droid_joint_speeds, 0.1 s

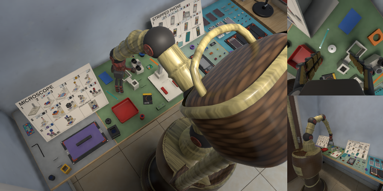R joints 4 25 34 88 -1 33 -39, 598 -44 888, -1 -1 -100, 57 -82 0, 102. Torso joints 277. Base. Camera 42 404 2092, 29 -35 -89, -73 -68 3

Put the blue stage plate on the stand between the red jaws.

[-0.08, 0.52, -0.27, -0.64, 0.02, 0.39, -1.42, 0.23, 0.000, 0.000, 0.000, 0.00]
